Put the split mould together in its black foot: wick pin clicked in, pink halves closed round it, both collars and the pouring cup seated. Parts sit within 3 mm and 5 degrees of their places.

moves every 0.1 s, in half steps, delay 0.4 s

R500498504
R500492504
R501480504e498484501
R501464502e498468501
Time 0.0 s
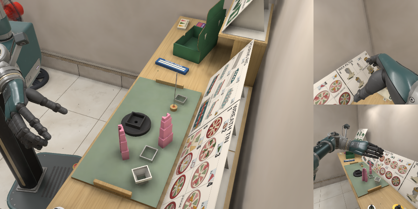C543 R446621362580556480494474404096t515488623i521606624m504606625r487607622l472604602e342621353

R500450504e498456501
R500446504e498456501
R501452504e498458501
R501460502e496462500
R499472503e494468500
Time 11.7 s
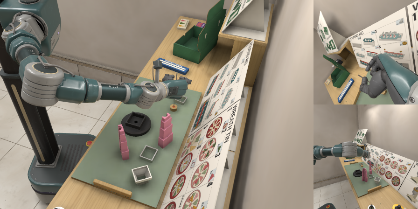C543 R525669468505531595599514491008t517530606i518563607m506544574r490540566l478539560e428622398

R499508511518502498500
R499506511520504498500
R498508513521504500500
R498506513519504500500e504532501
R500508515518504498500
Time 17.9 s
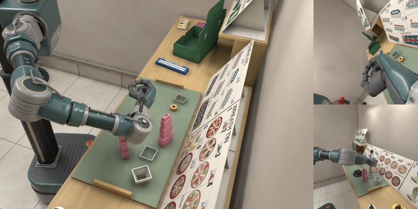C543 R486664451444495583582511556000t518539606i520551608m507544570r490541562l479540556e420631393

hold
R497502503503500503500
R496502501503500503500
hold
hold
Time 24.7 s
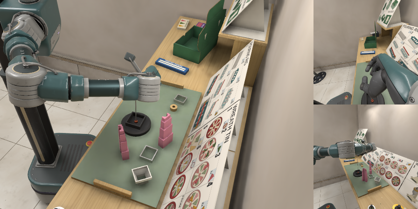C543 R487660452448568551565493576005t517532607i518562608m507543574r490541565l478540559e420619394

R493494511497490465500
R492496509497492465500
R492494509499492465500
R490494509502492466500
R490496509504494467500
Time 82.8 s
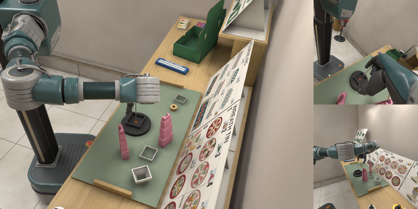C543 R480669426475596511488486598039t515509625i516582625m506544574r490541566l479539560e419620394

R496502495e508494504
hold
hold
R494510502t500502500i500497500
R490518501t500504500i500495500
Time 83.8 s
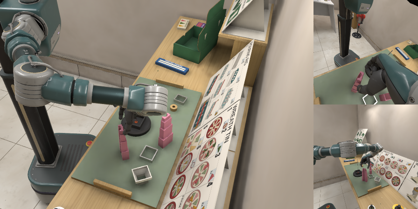C543 R477678413468594492473499596035t515511625i516580625m506544574r490540567l479539560e424620396

R496502501t500505500i500495500
Rt500505500i500495500
Rt500505500i500495500
Rt499505500i499495500
Rt500506500i500494500
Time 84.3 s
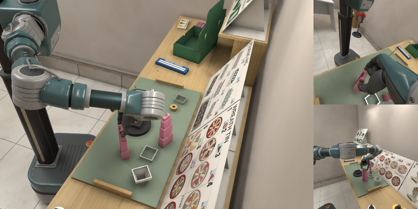C543 R475682412469595492473499596026t515517625i516573626m506544574r490540567l479539560e423621395

Rt500502499i500498499
Rt501507498i501492498m500500499r500500498l500500499
Rt501512497i502487496m500500497r500500497l500500497
Rt501515497i502485496r500500497l501500497
Rm500500497r500500497
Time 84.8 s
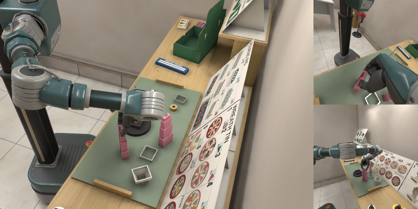C543 R475682412469595492473499596017t515523625i515567626m506544574r490540567l479539560e423621395

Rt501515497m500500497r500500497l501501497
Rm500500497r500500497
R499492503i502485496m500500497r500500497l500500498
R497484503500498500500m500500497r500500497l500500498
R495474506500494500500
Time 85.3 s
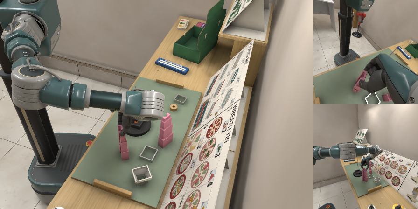C543 R475682412469595492473499596016t515524624i516566625m506544571r490540563l479539557e423621395

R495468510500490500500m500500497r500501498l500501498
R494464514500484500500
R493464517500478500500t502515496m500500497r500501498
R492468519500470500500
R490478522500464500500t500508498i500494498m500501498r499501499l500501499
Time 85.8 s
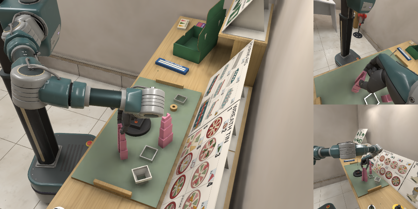C543 R475679412469595491470499595016t515524625i516566626m507544566r490540559l479540553e422621395

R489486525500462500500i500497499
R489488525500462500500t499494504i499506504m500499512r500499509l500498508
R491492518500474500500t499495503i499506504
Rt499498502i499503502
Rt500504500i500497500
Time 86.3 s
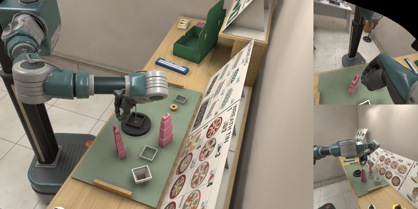C543 R474672416472595485448499585000t516539621i517552622m507545562r490541557l478541551e424618397

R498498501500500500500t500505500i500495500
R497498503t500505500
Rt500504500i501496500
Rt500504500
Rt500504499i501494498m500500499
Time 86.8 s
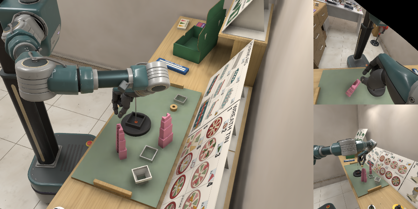C543 R473671419475595481436499577000t515537624i516555625m507543575r490540566l478539560e426617398

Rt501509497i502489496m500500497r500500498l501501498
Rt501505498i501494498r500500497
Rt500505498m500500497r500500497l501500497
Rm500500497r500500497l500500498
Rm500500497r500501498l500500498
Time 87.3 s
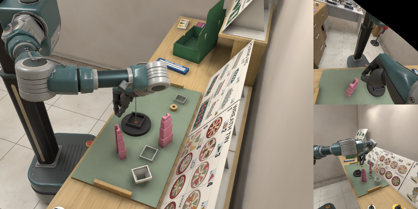C543 R473670419475595481436499577000t515540625i517552626m507543574r490540566l478539560e426617398

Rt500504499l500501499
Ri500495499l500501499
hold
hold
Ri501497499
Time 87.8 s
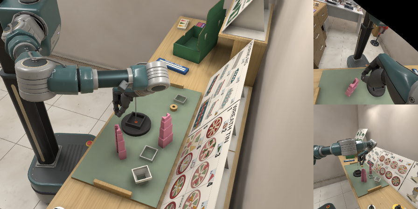C543 R473671419475595481436499577000t515541624i517551626m507543569r490541561l479539556e426617398

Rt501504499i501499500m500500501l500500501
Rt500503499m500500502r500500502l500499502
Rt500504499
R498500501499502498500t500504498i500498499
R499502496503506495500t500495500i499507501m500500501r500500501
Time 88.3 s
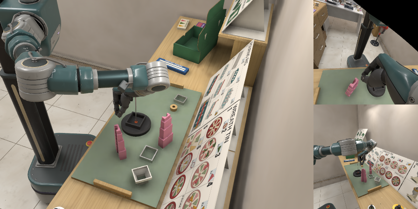C543 R473671419475595481436499577000t515539625i517550625m507543569r490541561l479540555e426617398

R499506492508512491500t500479501i498523502m500500503r500500502l500500502
R500510485510520486500t500470500i498531500m500500504
R498514482513526481500i499525499r500500502
R500516479512530479500l501500501
R498514482512528479500i500504499r500499501
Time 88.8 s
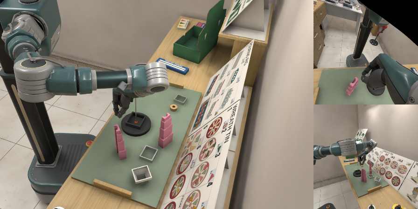C543 R473671418476596483438499578000t515538624i517555626m507543571r490541563l478539557e425617397

R500512487509522482500
R499508492505516488500
R499504496502508493500t501501501i500499500
Rt501501500
hold
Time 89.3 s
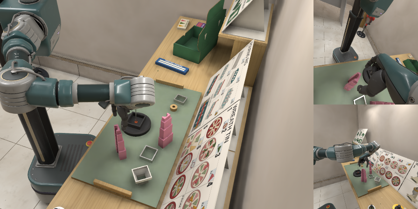C543 R473675414490599497457499590039t514510624i515584626m507543575r490540566l479539559e415622392

hold
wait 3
R494508502t500503500i500497500
R491518499t500505500i500495500
R489522499
R489520499t499504500i499495500
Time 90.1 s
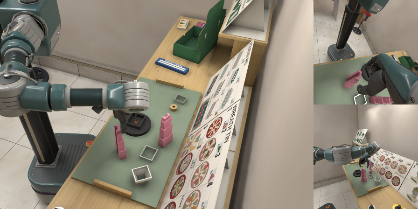C543 R474676413494600498462499592038t516510624i515583626m507543575r490540566l479539559e411623390

R490516501t499504500i499495500
R492514501500502500500i500495500
Rt500504500i500494500
Rt500504500i500494500
Rt500504500i500494500
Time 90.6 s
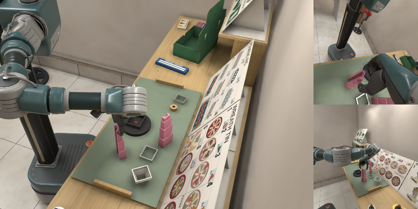C543 R472681412494600498462499592029t515516624i515577626m507543575r490540566l479539559e410625390

Rt500504500i500494500
Rt500504500i500493499
Rt500504500i500498499
R498500501t500503500i500495499m500500499
Rt501508499i502490498m500500497r500500498l500500498
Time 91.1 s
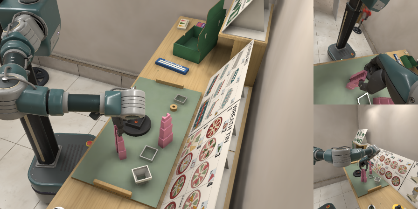C543 R472682412494600499462499593020t515521624i515569626m507543575r490540566l479539559e409625389

Rt501513497i502484496r500500497
Rt501514497m500500497l500500497
Rt501516496i502485496m500500497r500500497
Rm500500497r500500497l501501498
R499498503m500500497l501501498
R497490503i503484495m500500497r500500497l500501498
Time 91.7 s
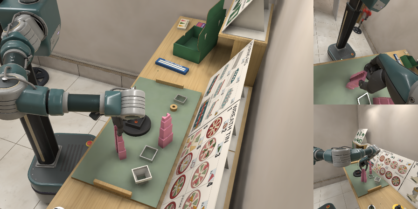C543 R472682412494600499462499593016t515523625i515565625m507543572r491540564l479539558e409625389

R497482503
R495474506500494500500t501514497m500500497r499500497l500500498
R497468509500488500500
R496464514500482500500m500500497r500501498l500501498
R495464516500478500500
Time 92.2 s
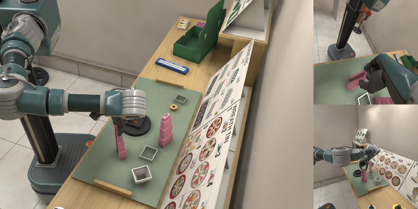C543 R472682412494600499462499593016t515524624i515566626m507544568r491540560l479540555e409625389

R492468521500470500500
R491476524500464500500m500501499r499502499l500501499
R491482526500460500500e522484510
R491488526498460501500e520482510
R490488526498460501500
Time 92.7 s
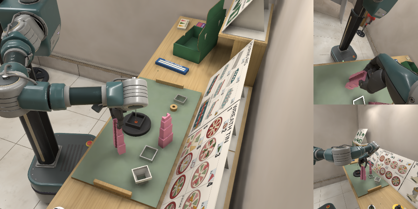C543 R471675414494600498452499588016t515523624i516565626m507544564r490541557l478541552e410624390

R490488526500462500500
R491488526500460500500
R491490526500460500500
R491490526500460500500
R490488526500462500500e516478512
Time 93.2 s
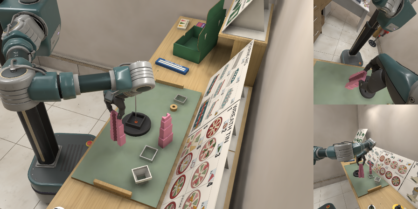C543 R470670420495600496426499567016t515523624i516565626m507545563r490542556l478542551e416620392

R491488526500462500500e515466514
R491488526500460500500e513464515
R491488526500460500500e513468515
R493490525499460498500e513472515
R495490525499460498500e514470517
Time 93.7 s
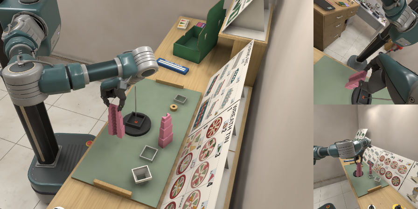C543 R468668425497600495407499537016t515523624i516565626m507545563r490542556l478542551e421617395

R497494524500460500500e516474518
R500494525500462500500t502515497r500501500e518480517
R502496527500462500500e520486517
R504498526500460500500e520486517
R506498525500460500500e520488517
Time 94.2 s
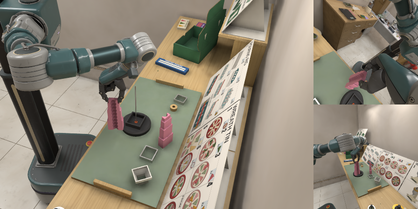C543 R467666432500600495400500503016t515523624i516565626m507545563r490542556l478542551e425608399

R507498527500460500500e520492517
R508500527500460500500e517492515
R508500525500460500500
R508500525501462497500
R508500525501462497500
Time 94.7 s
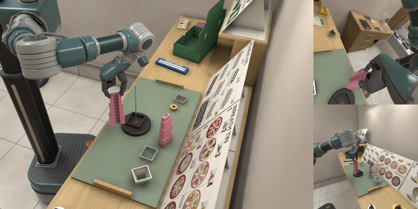C543 R469665437501600495405500468016t516523625i516565626m507545563r490543556l478542551e430604404

R508500525500460500500
R508500527500460500500e512474524
R508500527500460500500e508468525
R510500524499462498500e508478518
R511502522500462500500e510496512
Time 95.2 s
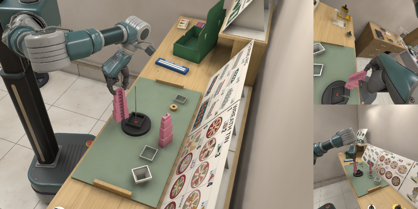C543 R471666443504600497421501438016t516523625i516565626m507545563r490543556l478542551e434602408

R516506518502466499500e511502509
R521510512502472499500t501516496i501485496e511504507
R521510508499480498500
R518510505500486500500
R513508502500492500500
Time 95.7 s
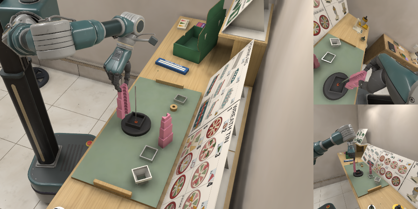C543 R475666449504600498447501415016t516523625i516565626m507545563r490543556l478542551e437597413

R510506499
hold
R501500502
hold
hold
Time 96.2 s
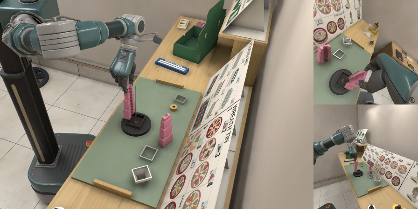C543 R480669451504600500463501407016t516524624i515565626m507545563r490543556l478542551e440598415

R504502501498498501500
R513506500498496501500
R513512500498496501500
R508514499
R501516502498498501500
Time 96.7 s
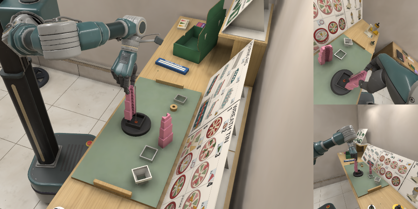C543 R481670450504600500463501407016t516524624i515565626m507545563r490543556l478542551e440598415

R497518503
R495518504
R495516504
R496510501
R498504501
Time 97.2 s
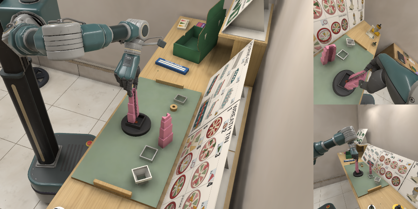C543 R483673450503600498465500406016t516524624i515565626m507545563r490543556l478542551e442600416

R502500499
R506500500
hold
hold
Rt500515496i503484495
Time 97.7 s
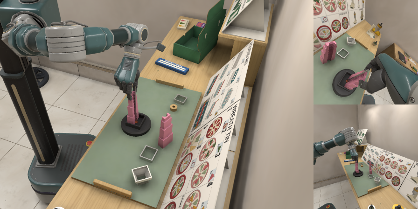C543 R483677450503600498465499406016t516524624i515565626m507545563r490543556l478542551e443601416

hold
Rt500511498i502488497
Rt500504499i500496499
Rt501500500i499501500
Rt500499500i499502500
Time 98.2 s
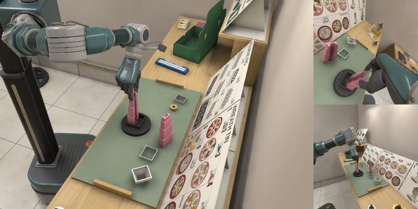C543 R484677449503600498465499406016t516524624i515565626m507545563r490543556l478542551e444602416

Rt500498500i500502500
Rt500498500i500502500
Rt500495500i500506500m500500502r500499501l500499501
Rt500490500i500512500m500499506r500500503l500500503
Rt500488500i501514499r500499504l500499504
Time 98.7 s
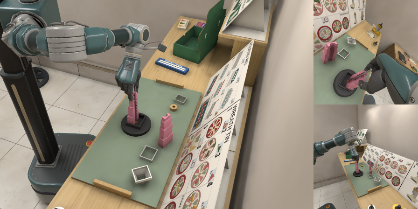C543 R484677449503600498465499406019t516522624i515567626m507545563r490543556l478542551e444602416

Rt500492500m499500506r500497504l501498505
Rt499498500m499500506r500498505
Ri500501500r500499505
Rt500501500m500500503l500500502
Rr500500502
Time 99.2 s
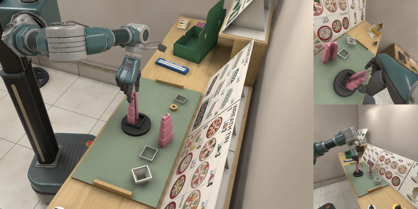C543 R484677449503600498465499406036t515511624i515581625m507544568r490542560l478541554e444602416

R498496501r500500501
R499478503r500500501l501500501
R502456499499502498500
R519448488497510490500
R540454473493518485500l500499501
R557474461491524480500e502492508
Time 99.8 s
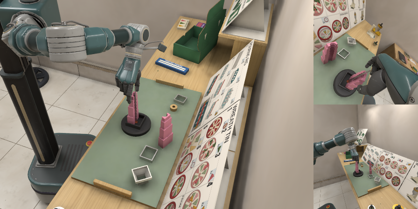C543 R484677449503600498465499406038t515510624i515583625m506544574r490540565l478540558e444602416

R564496457488528476500e512502513
R566514456486528475500e520510517
R564524457485528478500
R561532460484528478500
R556534463485526480500
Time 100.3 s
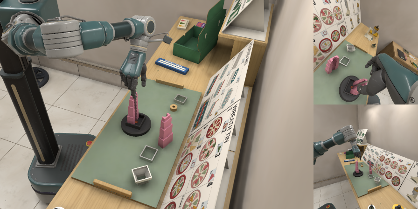C543 R492667444512599494455500410038t515510624i515583625m506544574r490540566l479539560e442598417

R545530471488522483500
R531522480490516488500
R514510491494508494500
R502502499
hold
